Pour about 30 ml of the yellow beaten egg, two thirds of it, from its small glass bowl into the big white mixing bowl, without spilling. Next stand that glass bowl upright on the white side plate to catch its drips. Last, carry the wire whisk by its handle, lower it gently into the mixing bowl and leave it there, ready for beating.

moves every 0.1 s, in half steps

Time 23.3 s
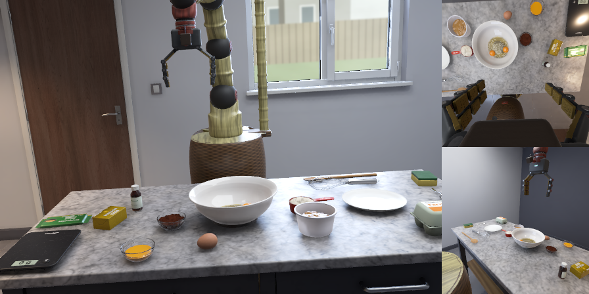C513 R475520572499600500400499498132e495437675

R500498502
R496504496498500500500
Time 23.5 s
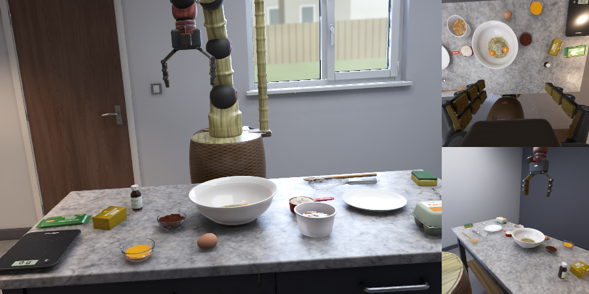C513 R475521572499600500400499498132e495437675

R490512485496502500500
R483528466494504501500
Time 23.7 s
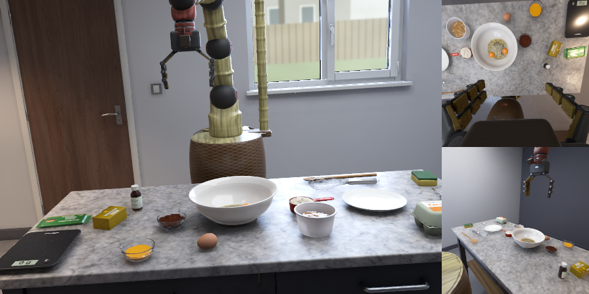C513 R474522570499600498400499498132e494438674

R474546444492506501497
R469562431490508501500
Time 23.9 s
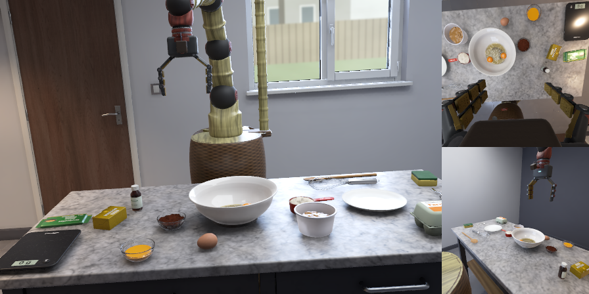C513 R472528563499600496400499501129e493440669

R464566423488508501500
R464564423486508501500
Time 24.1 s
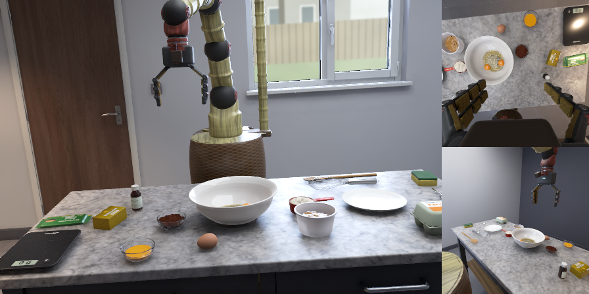C513 R468535554499600493400499504129e491443662

R464562425486508503500
R464564425484510504500
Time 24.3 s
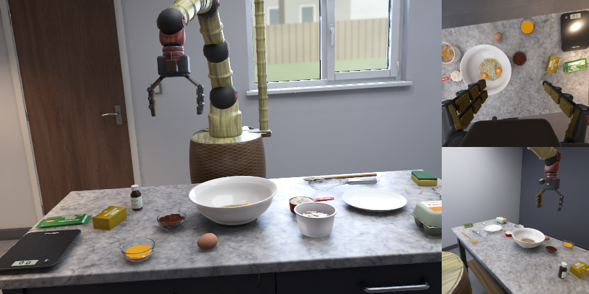C513 R465542547498599489400498507129e489446656

R464566423484510504496
R464566421484508502500
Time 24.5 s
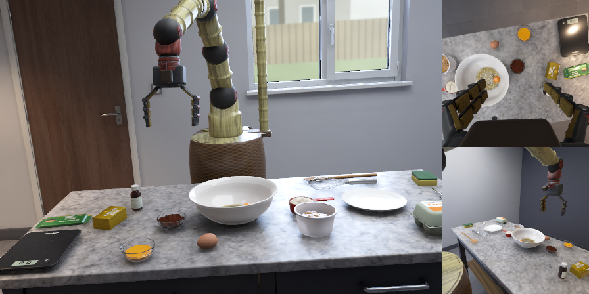C513 R461549538497599484401498511129e487451650

R464566421486508501495
R464566421486508503500
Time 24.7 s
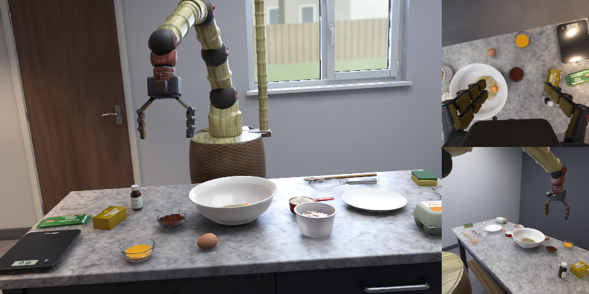C513 R457556530496598481401499514126e485456643

R464566423486508503500
R464564423484508504500
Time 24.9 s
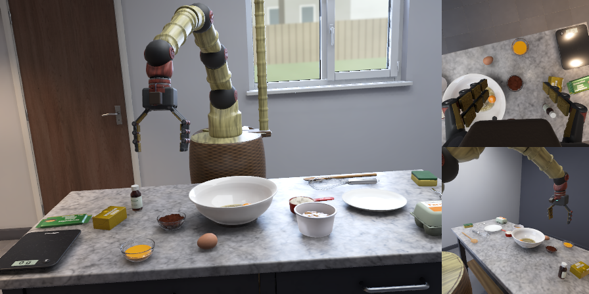C513 R454564521495597477401499516124e482462637

R464564423484510504497
R466564423484510504500
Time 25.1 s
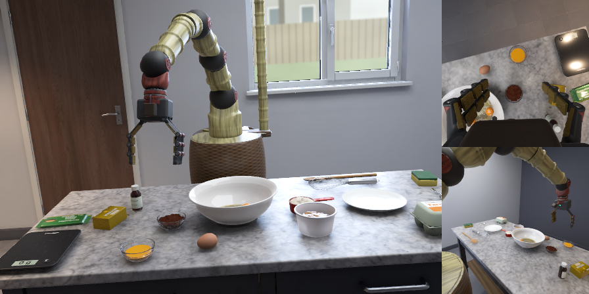C513 R450570513493596473402499520121e480468631

R466566423486508501500
R469570427486506501500
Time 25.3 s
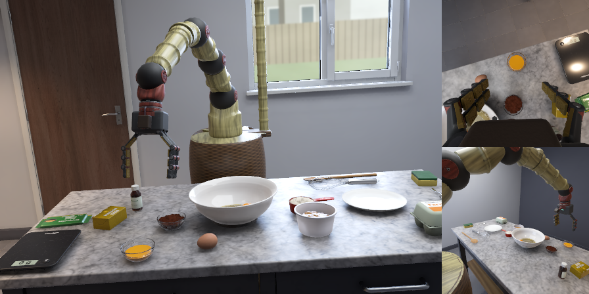C513 R447578505493595469403500523121e478475625

R471578433488506503500
R476582444490506503500
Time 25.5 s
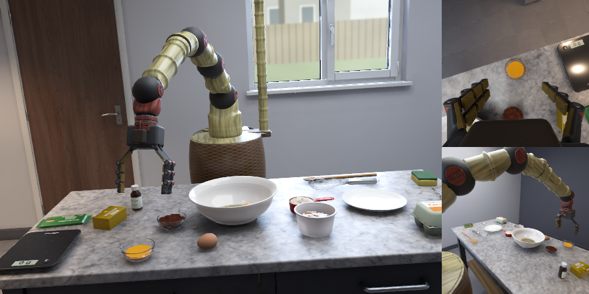C513 R444586498491594467403500525121e476484619

R483582453492504503500
R489570469
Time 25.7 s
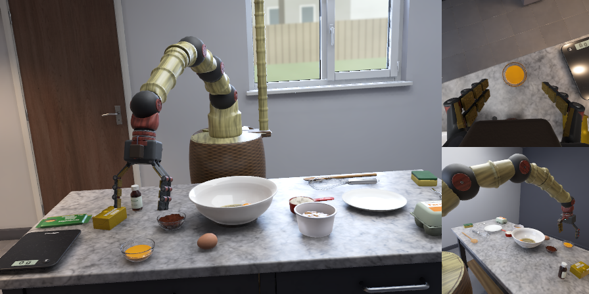C513 R442595493490593466403500526121e475492615

R496552480494500501500
R499526492
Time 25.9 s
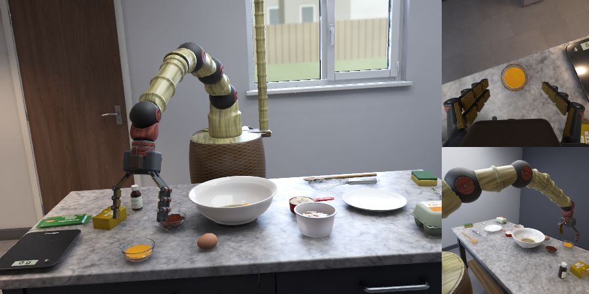C513 R442601491491593464403500526121e474497612

hold
hold
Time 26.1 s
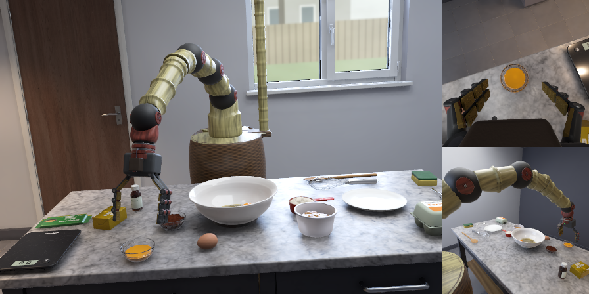C513 R442601491491593464403500526121e474498612

hold
hold
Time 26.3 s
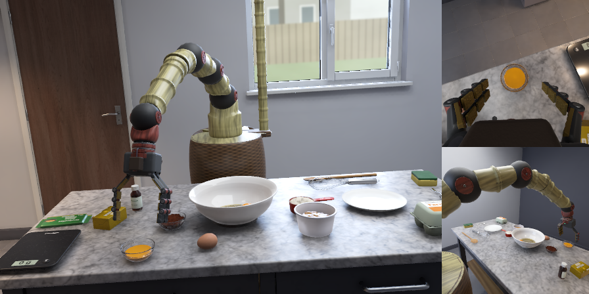C513 R442601492491593464403500526121e474497612

hold
hold
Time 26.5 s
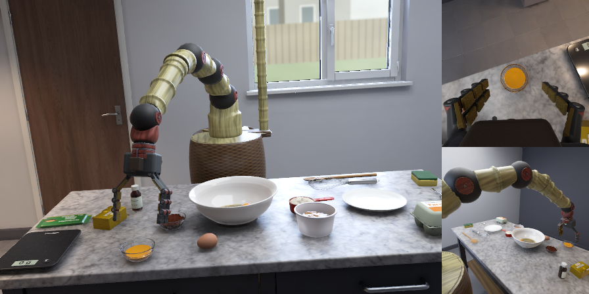C513 R442601491491593464403500526121e474498612

R502492504
hold
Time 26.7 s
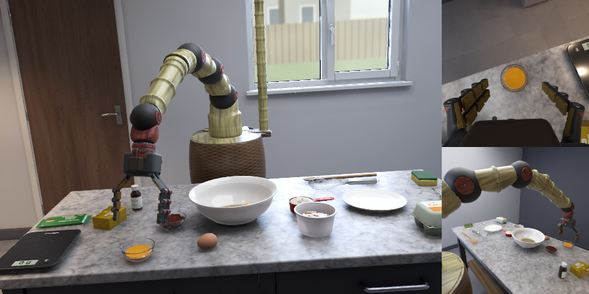C513 R442601491490593464403500526121e474497612

hold
R504496504
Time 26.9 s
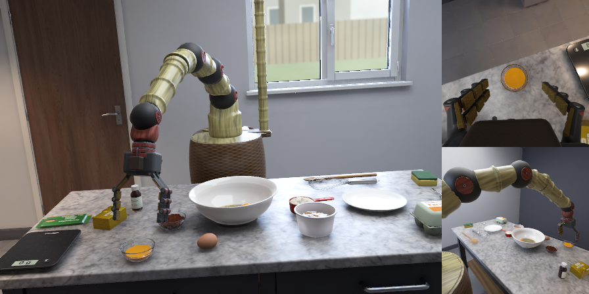C513 R442601492490593464403500526121e474497612

hold
R502498502500500500494
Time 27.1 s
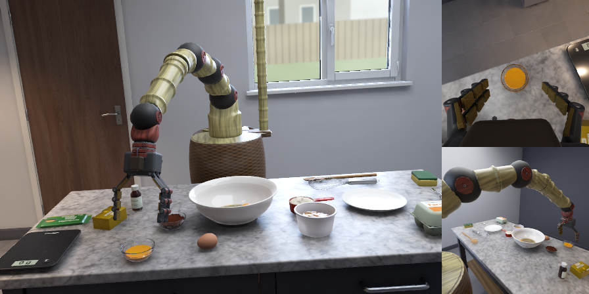C513 R442601491490593464403500526121e474497612

R502512496
R499530488500502502489
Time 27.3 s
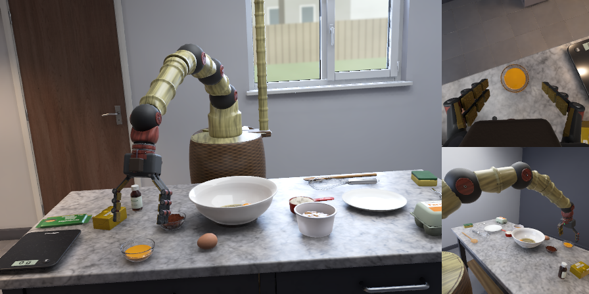C513 R442602491491593464403500526121e474498612

R498552480
R497564474
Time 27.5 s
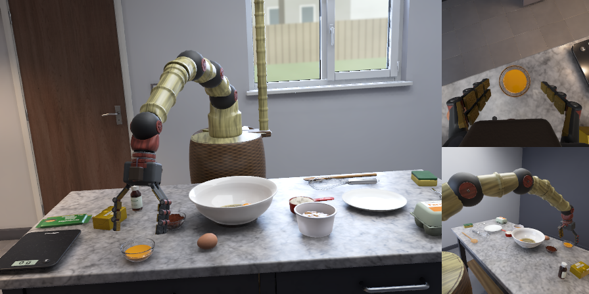C513 R441609488490593464404500527114e474504609

R498558478
R499540486
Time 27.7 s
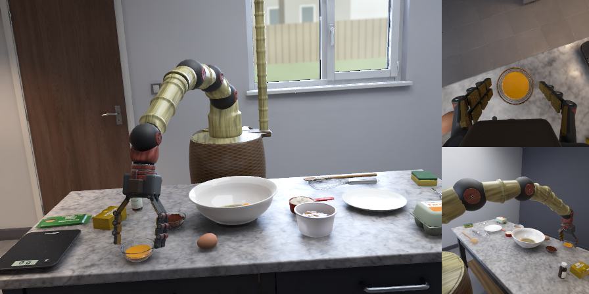C513 R441615485490593465404499527110e473512607

R500514496
R502500502
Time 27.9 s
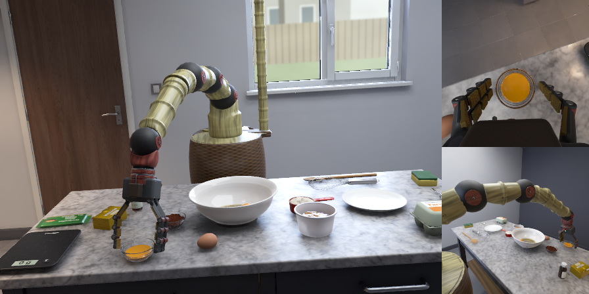C513 R441616485490593464404500527110e473514606

R502494504
hold
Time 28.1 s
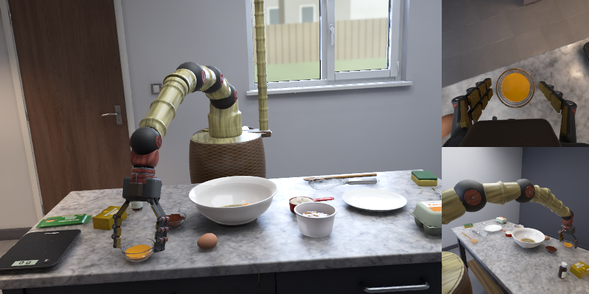C513 R441616485489593464404500527110e473514606

R502498502500500500472
hold
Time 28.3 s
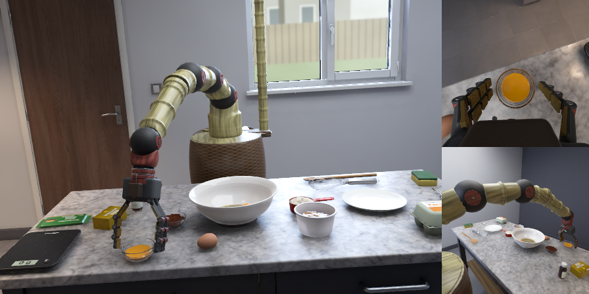C513 R441617485490593464404500527110e473514606

hold
hold
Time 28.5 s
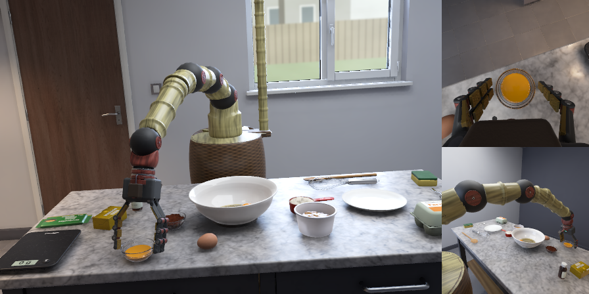C513 R441617485490593464404500527104e473514606

hold
hold
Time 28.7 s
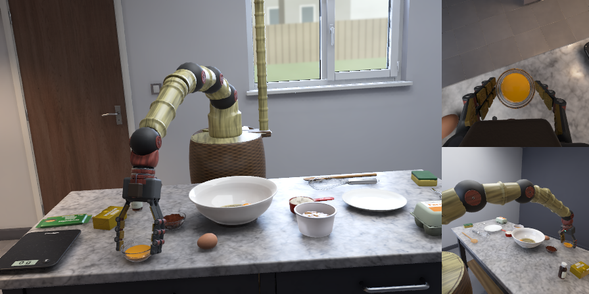C513 R441616485490593464404500527088e473514606

hold
hold
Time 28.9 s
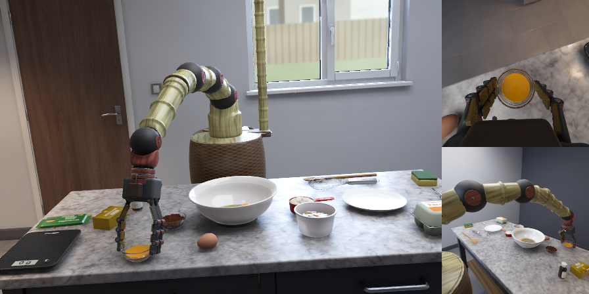C513 R441616485490593464404500527086e473514606

hold
R502496504500500500495
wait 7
R503496506
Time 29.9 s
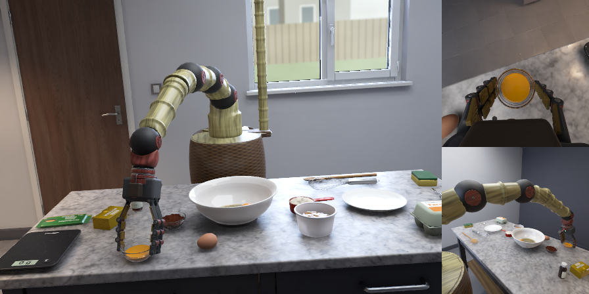C513 R441616485490593464404500527086e473514606

hold
hold
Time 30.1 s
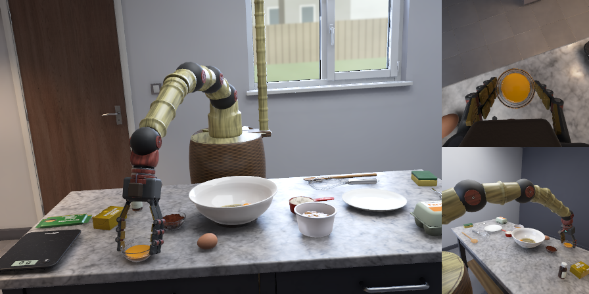C513 R441616485490593464404500527086e473514606

hold
R502480504
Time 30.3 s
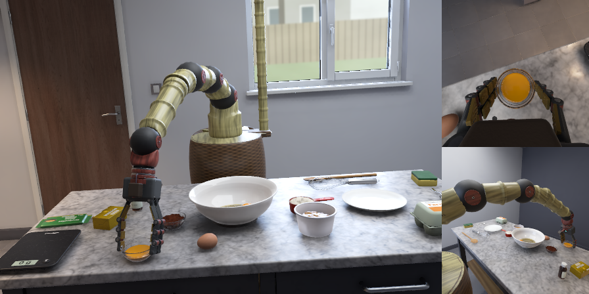C513 R441616485490593464404500527086e473514606

R502462504
R502432502
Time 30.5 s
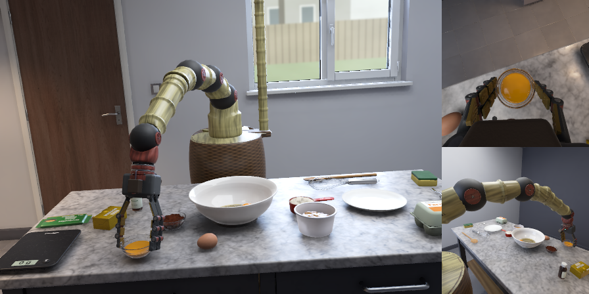C513 R441613485490593464404500527086e473512606

R502412504
R507392505500498500500
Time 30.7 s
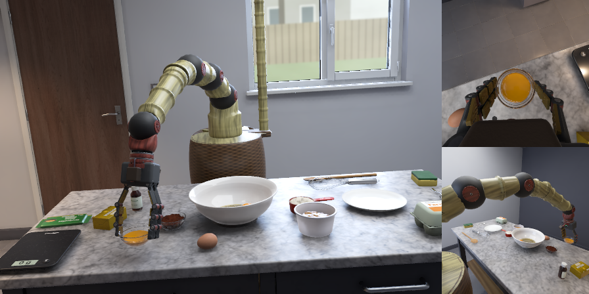C513 R441603485490593464404500527086e473507608

R516388515
R536402535500496500500
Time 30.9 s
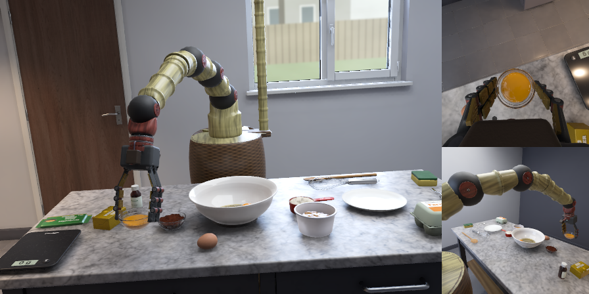C513 R442592486490593464403500526086e474501610

R554426557500492500500
R572456575502490500500
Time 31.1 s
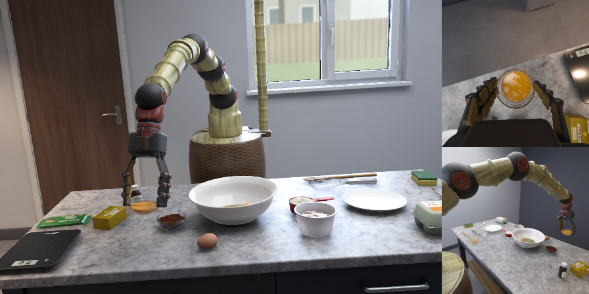C513 R448586493491592463403500523086e477490615

R579478583502490500500
R581494584502490500500
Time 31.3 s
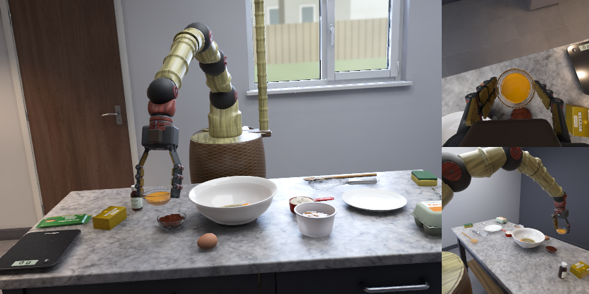C513 R454585499492592463402500520086e481480621

R581498584502488500500
R579498585502488500500
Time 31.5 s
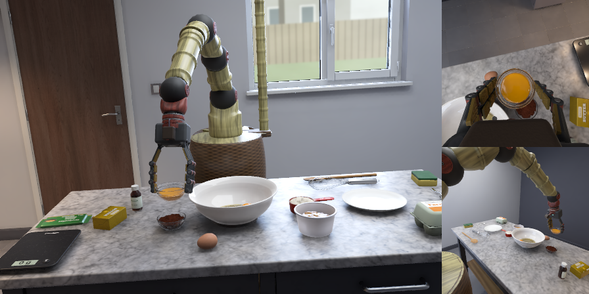C513 R464585510493592462401499515086e485473627

R581498584502488498500
R581496584502488498500
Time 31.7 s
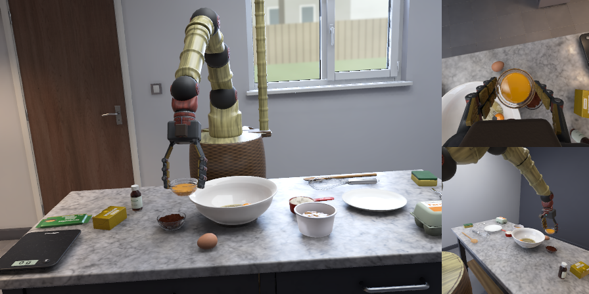C513 R472585519495592462401500511086e488467633

R581496584502488500500
R579496585502488500500
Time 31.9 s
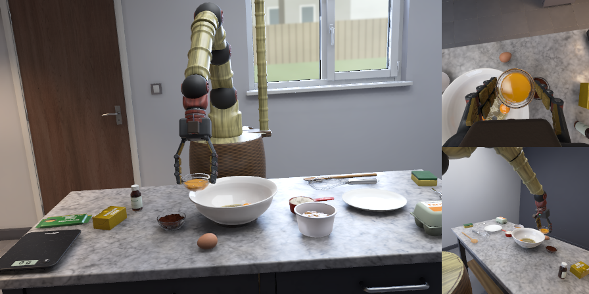C513 R481585527496592462400499507086e492461639

R579498585502488498500
R579498583502490498500
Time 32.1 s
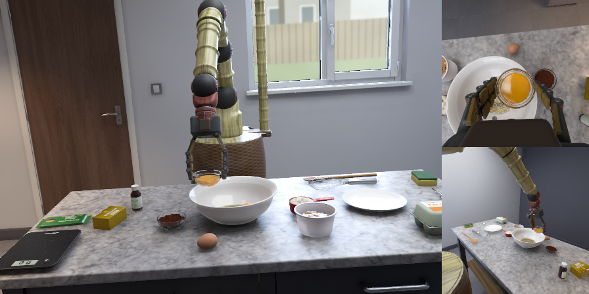C513 R489585536499592462400500503086e495457644

R577502583502490500500
R572510575502492500500
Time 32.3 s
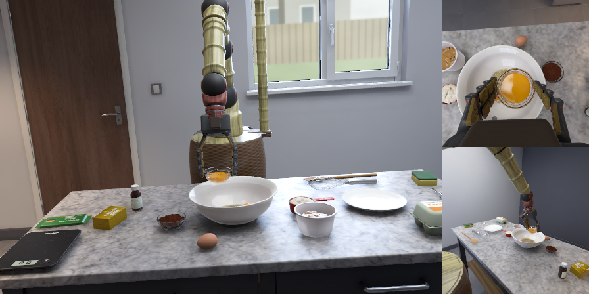C513 R496586544499592462400499500086e498454650

R561520566502494498500
R543520548
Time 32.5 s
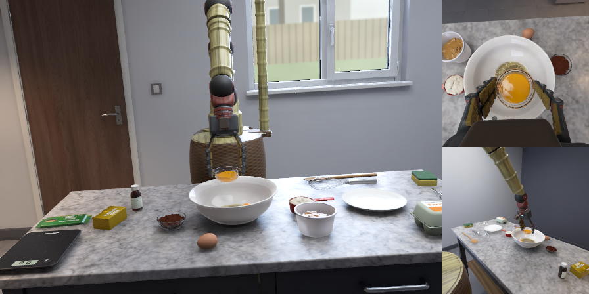C513 R503588551500592462400500498086e501452653

R527516531
R512506515
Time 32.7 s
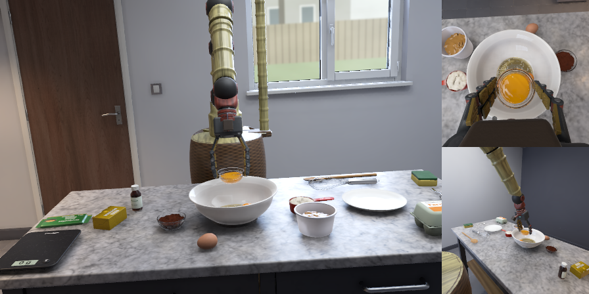C513 R505590553501593462400500498086e502452654

hold
hold
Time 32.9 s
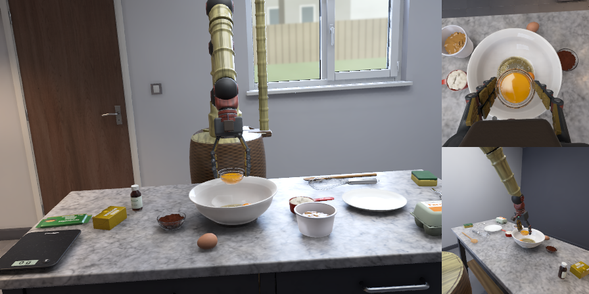C513 R505590553501593462400500498086e502452654

hold
hold
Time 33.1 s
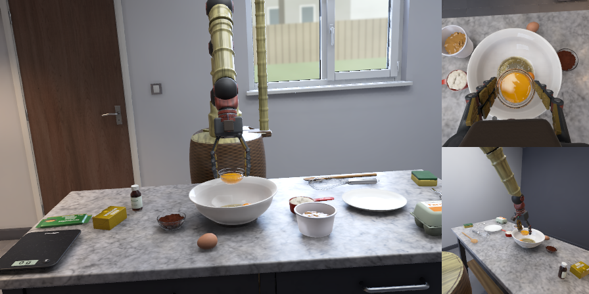C513 R505590553501593462400500498086e502452654

hold
R496496502
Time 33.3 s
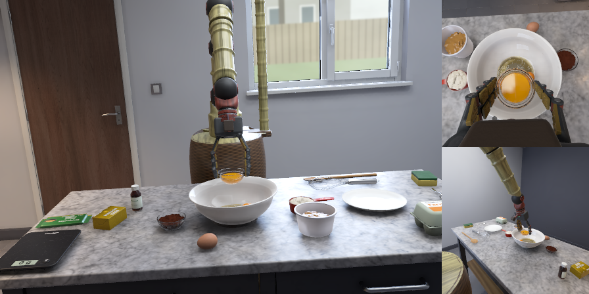C513 R505590553501593462400500498086e502452654

R494498501
hold
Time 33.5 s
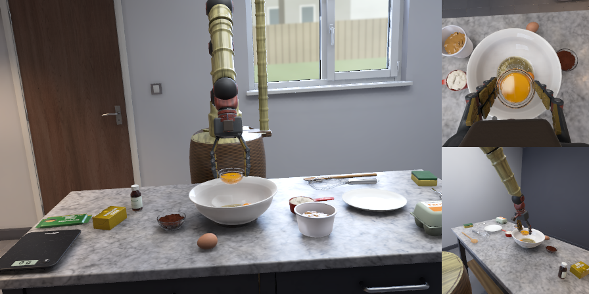C513 R505590553501593462400500498086e502452654

hold
hold
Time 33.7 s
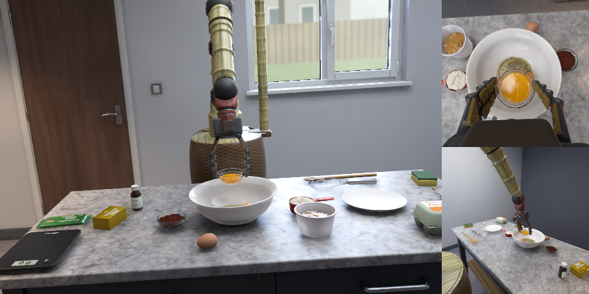C513 R505590553501593462400500498086e502452654

hold
hold
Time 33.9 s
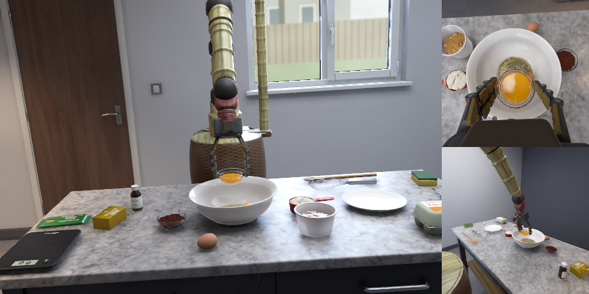C513 R505590553501593462400500498086e502452654

hold
hold
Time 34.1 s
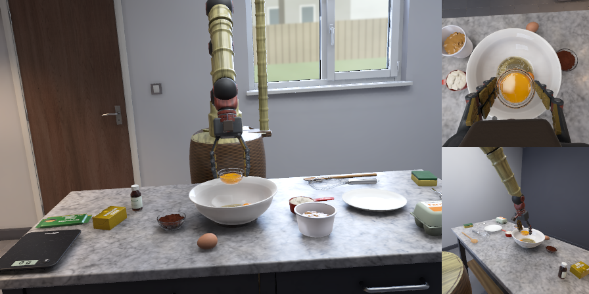C513 R505590553501593462400500498086e502452654

hold
R504500496506500501500
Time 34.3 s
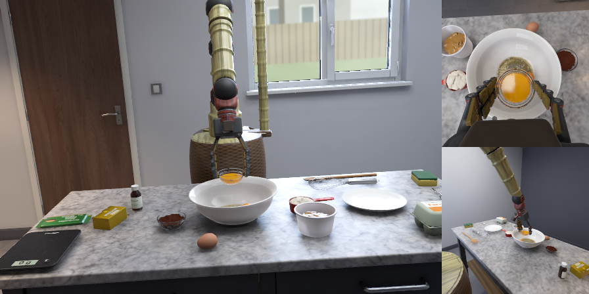C513 R505590553501593463400500498086e502452654

R507504491512500501500
R505514491520500500500
